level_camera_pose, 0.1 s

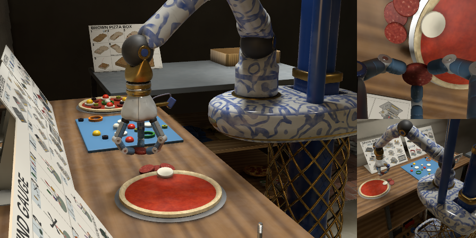R -97 382 1044, -1 100 1, 4 1 -100, 33, tips 0 -24 132, 22 12 132, -21 13 132. Base. Camera 459, 0 27 96, 100 1 0
R476596511499600501504501400033t500500500i500500500m500500500 B500500500

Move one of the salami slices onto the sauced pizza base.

R479595495500600501480500402018t500505497i494497497m506496497
